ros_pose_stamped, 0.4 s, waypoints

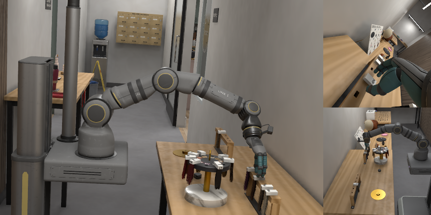R 610 -174 132, 5 -6 -100, -1 -100 6, 36, tips 13 14 105, 18 63 106, 3 62 106. Base. Camera 146 -1509 594, 9 98 -19, 99 -8 8
pose: {position: {x: 0.6095, y: -0.1736, z: 0.1322}, orientation: {x: 0.999, y: -0.003, z: 0.027, w: 0.032}}
gripper: {position: 0.0362}
thumb: {thumb_x: 0.0126, thumb_y: 0.0140, thumb_z: 0.1049}
index: {index_x: 0.0180, index_y: 0.0633, index_z: 0.1056}
middle: {middle_x: 0.0034, middle_y: 0.0624, middle_z: 0.1056}
base: {forward: 0.0000, left: 0.0000, turn_left: 0.000}

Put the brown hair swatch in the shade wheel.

pose: {position: {x: 0.6094, y: -0.1732, z: 0.1200}, orientation: {x: 0.999, y: -0.003, z: 0.027, w: 0.031}}
gripper: {position: 0.0193}
thumb: {thumb_x: 0.0126, thumb_y: 0.0226, thumb_z: 0.1050}
index: {index_x: 0.0181, index_y: 0.0532, index_z: 0.1056}
middle: {middle_x: 0.0034, middle_y: 0.0525, middle_z: 0.1057}
base: {forward: 0.0000, left: 0.0002, turn_left: 0.000}
